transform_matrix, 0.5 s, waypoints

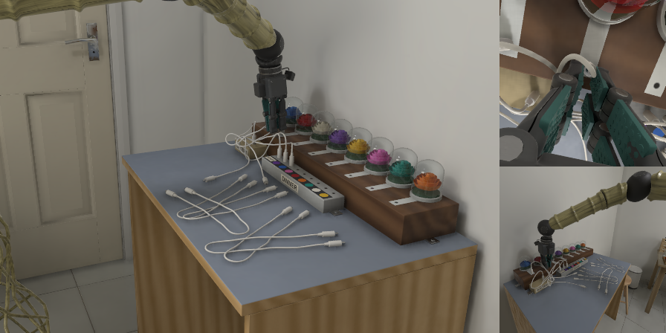R 907 157 105, 14 3 -99, 20 -98 0, 11. Base. Camera 460 -1413 591, 22 91 -35, 97 -23 1
matrix: 0.969 0.205 0.138 0.907 0.203 -0.979 0.028 0.157 0.140 0.001 -0.990 0.105; gripper: 0.011
base: 0.000 0.000 0.000

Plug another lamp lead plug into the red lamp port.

matrix: 0.959 0.209 0.190 0.903 0.205 -0.978 0.038 0.156 0.194 0.003 -0.981 0.094; gripper: 0.000
